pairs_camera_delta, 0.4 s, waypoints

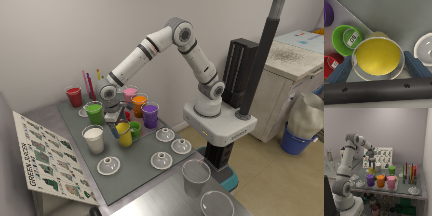R -194 91 932, 12 73 67, -16 68 -72, 95. Base. Camera 757, 1 -80 -59

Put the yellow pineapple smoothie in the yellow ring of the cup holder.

position x=+0 y=+2 z=+2 rotation rx=-0.1 ry=+0.0 rz=+0.0 grip=-9 | base forward=+0 left=+0 turn_left=+0.0
